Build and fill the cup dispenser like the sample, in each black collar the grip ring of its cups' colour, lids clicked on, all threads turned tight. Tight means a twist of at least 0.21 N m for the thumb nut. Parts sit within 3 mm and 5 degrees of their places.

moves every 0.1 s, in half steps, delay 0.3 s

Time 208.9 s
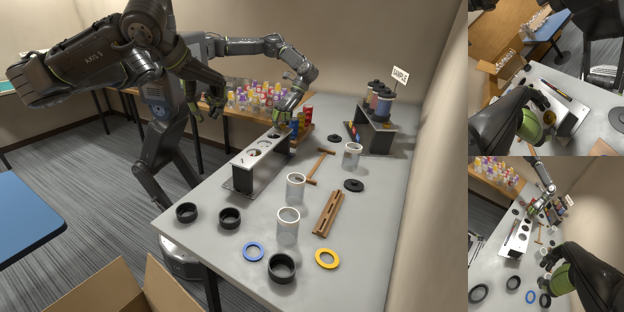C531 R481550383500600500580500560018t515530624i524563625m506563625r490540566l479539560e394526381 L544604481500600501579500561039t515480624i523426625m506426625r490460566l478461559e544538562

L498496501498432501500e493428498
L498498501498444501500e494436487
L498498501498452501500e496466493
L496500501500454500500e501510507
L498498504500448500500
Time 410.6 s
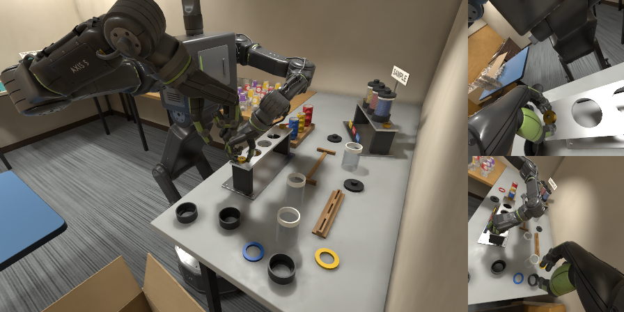C531 R488550356500600501589500546018t515530624i524563625m506563625r490540566l479539560e403526369 L499604420500600500595500469025t515474625i524434626m506435626r490460566l478461560e557552475

Lt503469489i498515495m499513494r500500497l501500497
Lt503469489i498515495m499513494l501499497
Lt503470489i498516495m500514494r500500497
Lr500500497l501499497
hold
L500498503500504500500r500500497
L500498503500520500500r500499497l500500498
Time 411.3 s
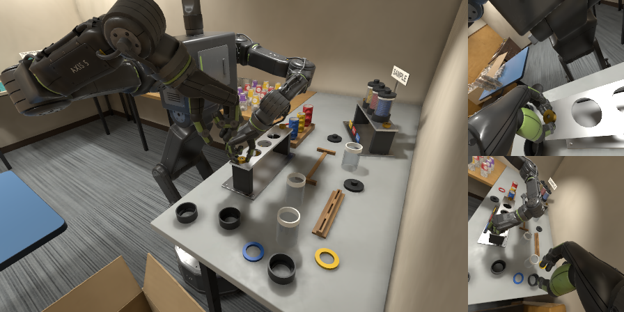C531 R488550356500600501589500546018t515530624i524563625m506563625r490540566l479539560e403526369 L499604420500600500595500469021t515472624i524435625m506437625r490460563l479460557e557552475

L498498504500538500500t503467486i496517494m499515493l500500498
L498498504500546500500t503463484i496519493m499517492r500499497l500500498
L499498506500548500500t502460480i496522491m499518491l500499498
L501498507500550500500t499460481r500499498
L501498507500550500500t496460481m499516492
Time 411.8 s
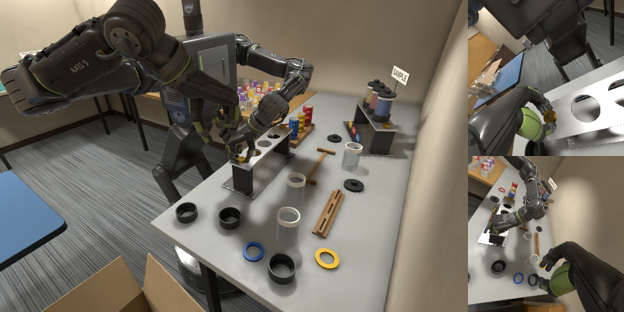C531 R488550356500600501589500546018t515530624i524563625m506563625r490540566l479539560e403526369 L499604420500600500588500452020t519472624i524435626m506438625r490459559l479460553e552552470

L502498509500550497500m500515492r500499499l500499499e462482469
L504498507500550497500t491461481r499499499
L504496507502550499500
L505496509502548499500t486463481i496525490m501512493r500499499
L506496511500530497500
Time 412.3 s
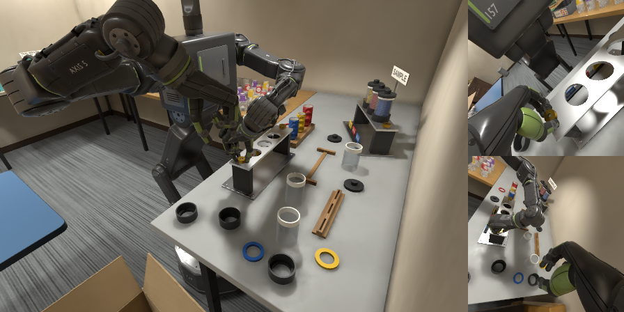C531 R488550356500600501589500546018t515530624i524563625m506563625r490540566l479539560e403525369 L498604420500600500559500419017t527470624i525434626m504442624r490458556l478458551e543549463

Lt489462481m501510494r500499500
hold
Lt488462481
Lt492470487i494520493m501507496
Lt499490497i498507498m500502499
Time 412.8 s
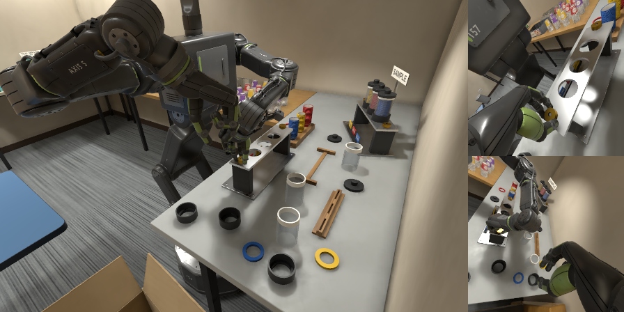C531 R488550356500600501589500546018t515530624i524563625m506563625r490540566l479539560e403525369 L498605420499600500536500407016t524470624i527433626m504443623r490457556l478458551e539548460

Lt517512504i500497500m499496501
Lt516515505i502494501m499494502
L514502501500500497500t516514503i501492500m499493501
L513506503t514518503i499491500m500485502r500502503l500502504
Lt508512501i497495500m501486502r500501503l500501503
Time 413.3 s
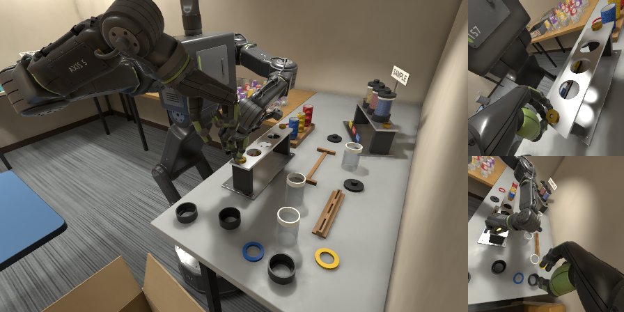C531 R488550357500600500589500546018t515530624i524563625m506563625r490540566l479539560e403525369 L497604421499600500535500406010t507464621i527434625m505444623r490457556l478458551e539548460

Lt499507501m502487501r500502506l501502506
Lt495500500i498500500m502495500r500501504l501500503
Lt494497500m501499500l500500503
Lr500500502l500500502
Lr500500502
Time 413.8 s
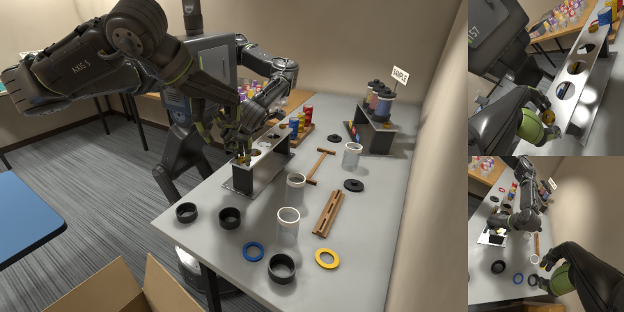C531 R488550356500600501589500546018t515530624i524563625m506563625r490540566l479539560e403526369 L499604421500600500535500406043t521484625i525425626m505425625r490459561l478460555e539548460

Lt499499500r500500502
Lr500500502l501500501
Lr500500502
hold
Ll500501501
R499500506500498500500t500493500i500507500m500507500 L500492503t500504500i500497500m500497500
R497514521500490500500t500482500i500518500m500518500 L504470507500498500500
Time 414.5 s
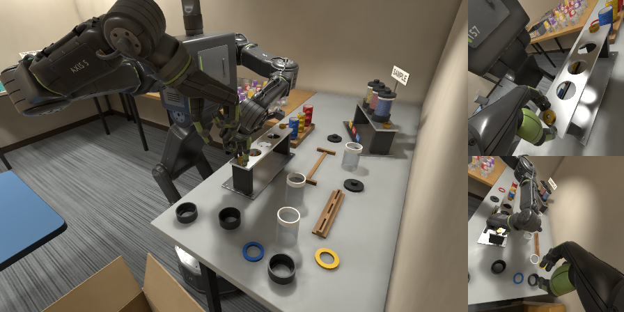C531 R488550356500600501589500546018t515530624i524563625m506563625r490540566l479539560e403526369 L499604420500600500535500406040t515480624i524426626m506426625r490459566l479460559e539548460

R491532539500478500500t500471500i500529500m500529500 L510448512498492501500
R487546550500470500500t500473500i500527500m500527500 L526440525498480501500e546472524
R484552555500466500500 L539444538500468500500e566462542
R482556559500462500500 L547454544500464500500e572458552
R480558558500462500500 L548462546500464500500e567468556
R475560555500462500500 L546466545501462502500e561478558
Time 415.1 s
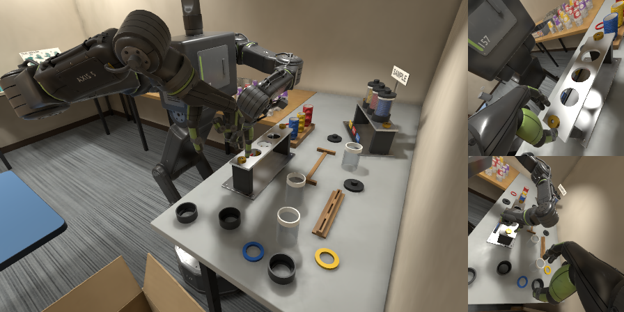C531 R486558364500600501580500561077t515501625i524593625m506593625r490540566l479539560e400529369 L503594424500600500544500410046t515484624i524423626m506423625r490459566l478461560e549542466

R473558551500462500500e493514504 L544470544501462502500e558488564
R470556548500462500500 L546472543500462500500
R467558545500462500500 L547474544500464500500
R464558541500462500500 L547474544500464500500
R458556537500462500500 L547476544500464500500
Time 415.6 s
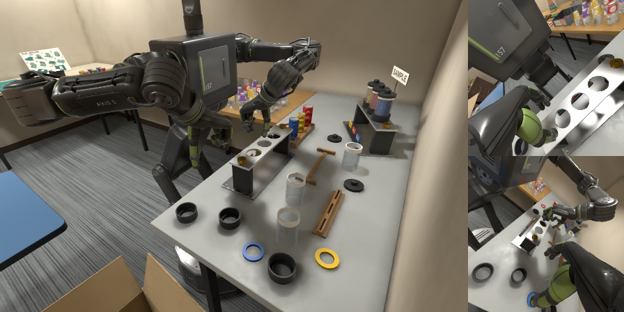C531 R480573377500600500556500583085t515497624i524597625m506597625r490540566l479539560e398532371 L514586434500600500570500429046t515484624i524423626m506423625r490459566l478461560e563536480

R452556532500462500500 L547476544500464500500
R449556527500462500500 L544476544501464502500
R444556520501462502500 L544476544501464502500
R442558517500464500500 L547476544500462500500
R446560516500466500500 L547476544500464500500
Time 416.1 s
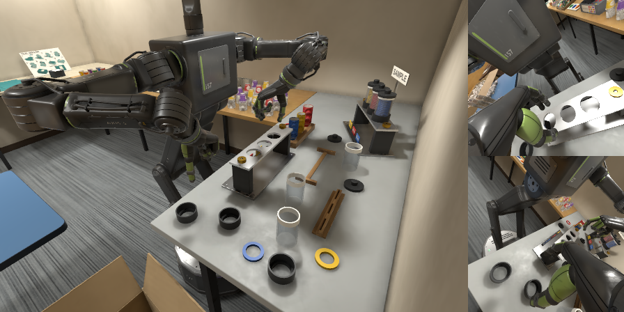C531 R470589387500600500523500597085t515497624i524597625m506597625r490540566l479539560e394536373 L527579446500600500590499457046t515484624i524423626m506423625r490459566l478461560e575534501

R455562514498470501500 L547476544500464500500
R469562510498480501500 L547476544500464500500
R484560506500490500500 L547478544500464500500e500486575
R493556504500496500500 L547478544500464500500
R497546503 L547476544500462500500
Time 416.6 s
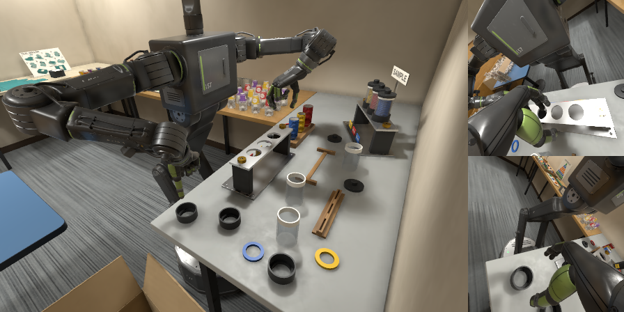C531 R454608391500600500489500599085t515497624i524597625m506597625r490540566l479539560e391538375 L541572458500600500600500494046t515484624i524423626m506423625r490459566l478461560e580533528

R500526503 L547476544500462500500
L547478547500464500500
R500500503 L547478547500464500500
L547478544500464500500e480490566
L546478543500464500500
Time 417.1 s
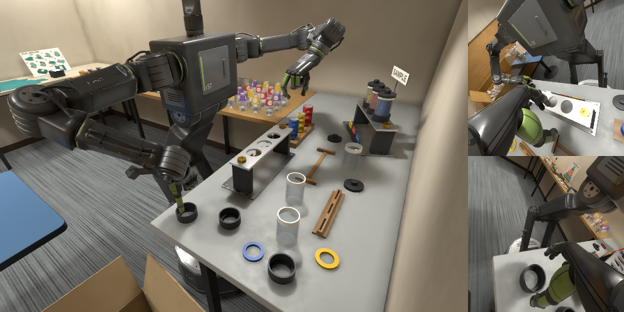C531 R453620392500600500486500599085t515497624i524597625m506597625r490540566l479539560e395538372 L552567468500600500597500526046t515484624i524423626m506423625r490459566l478461560e578531545

L546478543500462500500
L547480544500462500500
L547480544502464499500
L544480544502464499500
L544478544500464500500
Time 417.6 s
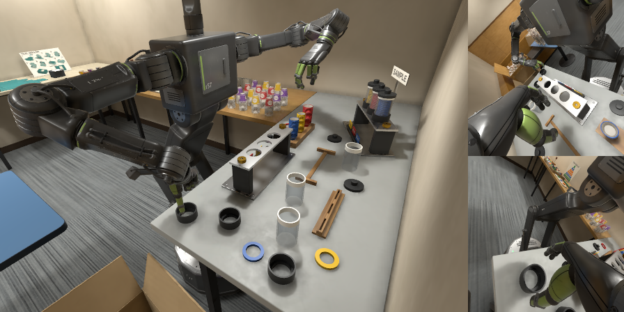C531 R453620392500600500486500599085t515497624i524597625m506597625r490540566l479539560e395538372 L567561481500600500580500560046t515484624i524423626m506423625r490459566l478461560e571530565

L547478544500464500500
L547480544500464500500
L544480544500464500500
L544478544500462500500
L544478544500462500500
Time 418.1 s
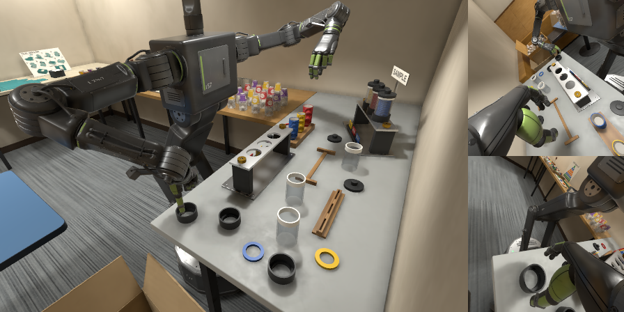C531 R453620392500600500486500599085t515497624i524597625m506597625r490540566l479539560e395538372 L580556493500600500555500584046t515484624i524423626m506423625r490459566l478461560e564531576

L544480541500464500500
L538482536502470499500
L530486530502476499500
L516492516500486500500
L504496505
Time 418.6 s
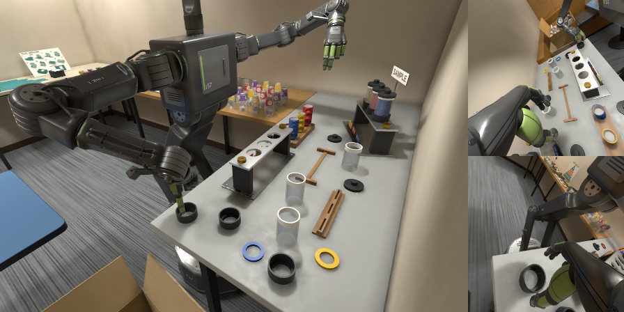C531 R453620392500600500486500599085t515497624i524597625m506597625r490540566l479539560e395538372 L592551504499600500523500597046t515484624i524423626m506423625r490459566l478461560e559531582

hold
hold
hold
hold
L497498500
R499498498 L496498498
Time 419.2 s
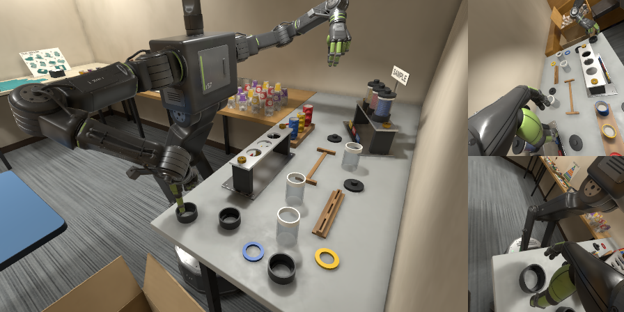C531 R453620392500600500486500599085t515497624i524597625m506597625r490540566l479539560e395538372 L595550507500600500515500599046t515484624i524423626m506423625r490459566l478461560e559531583

hold
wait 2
R501518502
R504538502
R504544502
R503540500e524510488
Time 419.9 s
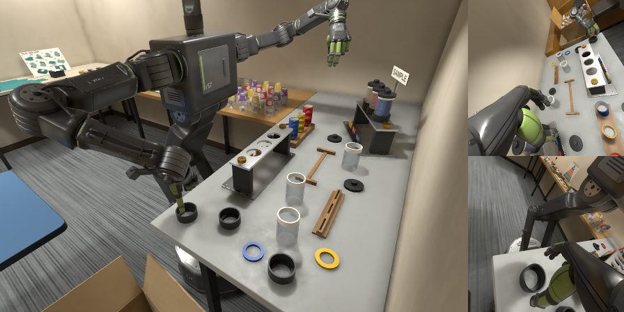C531 R453622392500600500486500599085t515497624i524597625m506597625r490540566l479539560e396538371 L595550506500600500515500599046t515484624i524423626m506423625r490459566l478461560e559531583

R498536501500500500500e516514492 Le500492503
R498532501e518514493
R498518501 L498496501499500498500
hold
L498498501
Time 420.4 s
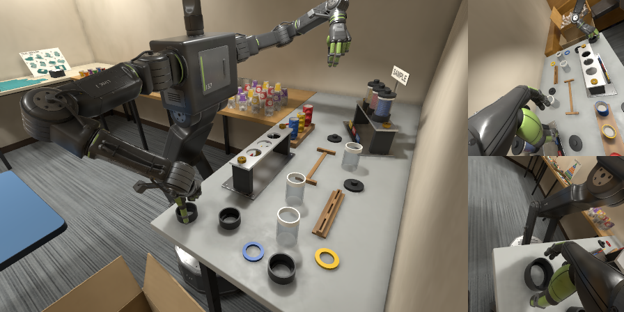C531 R454632392500600500486500599085t515497624i524597625m506597625r490540566l479539560e402540369 L595549506499600500515500599046t515484624i524423626m506423625r490459566l478461560e559531583

hold
Rt500505500i500494500m500495500
hold
Ri500494500m500495500
Rt500504500i500494500m500495500
Rt500504500i500494500m500495500
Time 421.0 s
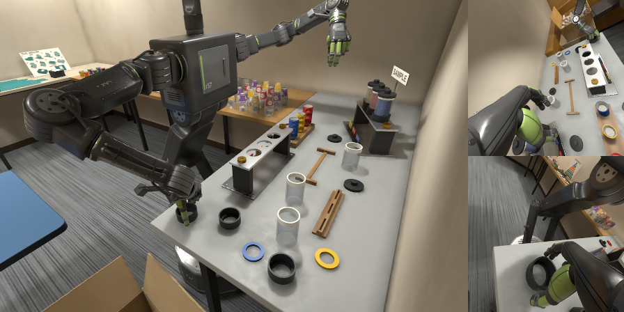C531 R454633392500600500486500599080t515499625i524594625m506595625r490540566l479539560e403540368 L595550506500600500515500599046t515484624i524423626m506423625r490459566l478461560e558530583

Rt500504500i500494500m500495500
Rt500504500i500494500m500495500
Rt500504500i500494500m500495500
Rt500499500i500499500m500495500
Rm500495500
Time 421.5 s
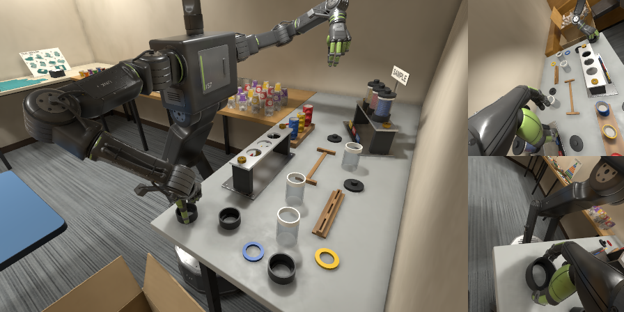C531 R454633392500600500486500599065t515505624i524585625m506586625r490540566l479539560e403540368 L595550506500600500515500599046t515484624i524423626m506423625r490459566l478461560e558530583

Rt500504500i499498500m500499500
Rt501515500i499493500m500496499r500501498l500500498
Rt501524498i499490499m500493498r500500497
Rt501524498i499489499m500490498l500500497
Rt501524498i499487499m500489498r500500497
Rt501523498r500500497l501500497
Rr500500497
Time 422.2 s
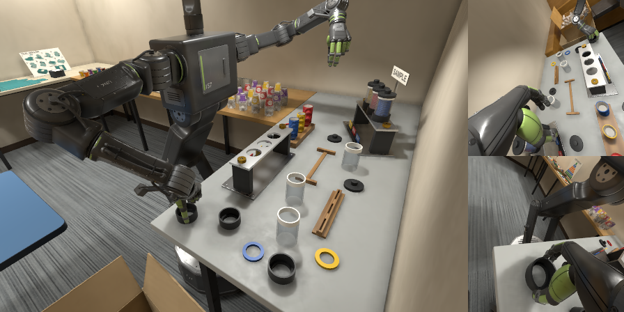C531 R454633392500600500486500599061t515507624i524583625m506583625r490540563l479539557e403540368 L595550506500600500515500599046t515484624i524423626m506423625r490459566l478461560e558530583

Rr500500497l501501498
Rr500500497l500500498
R498496501
R500476503r500501498l500500498
R504450505
R517426517
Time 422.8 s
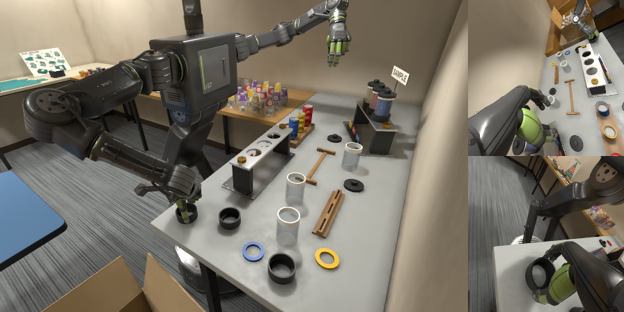C531 R454633392500600500486500599061t515507624i524583625m506583625r491540559l479540554e403540368 L595550506500600500515500599046t515484624i524423626m506423625r490459566l478461560e558530583

R531412531r499501499l500501499
R543410542
R551418549
R558422554r500501499l500501499
R560428557
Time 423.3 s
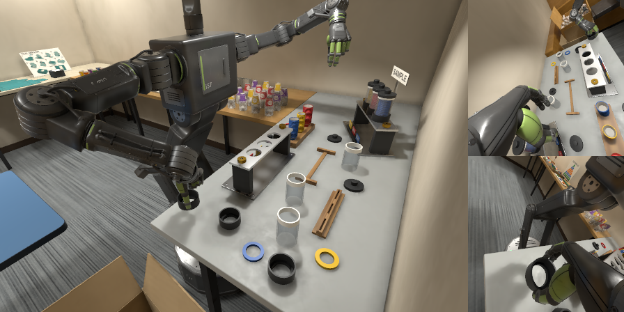C531 R459616397500600500486500599061t515507624i524583625m506583625r490541557l479541552e400538369 L595550506500600500515500599046t515484624i524423626m506423625r490459566l478461560e558530583

R561432558e571478472 Le500502500
R564434561
R565440560
R569446565
R572454568e609466490
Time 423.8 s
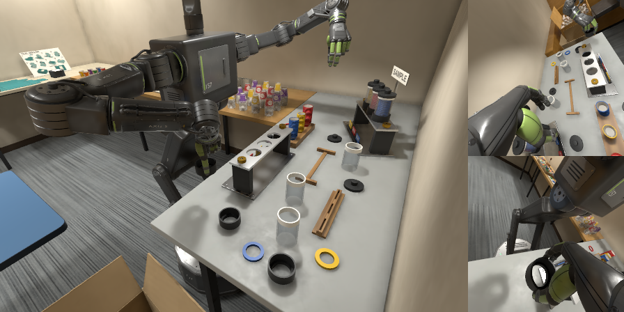C531 R474598410499600500486500599061t515507624i524583625m506583625r490542556l478542551e412535364 L595550506500600500515500599046t515484624i524423626m506423625r490459566l478461560e558530583

R573460569
R574470571
R577480574
R577492574e617484528
R577502571e610488536
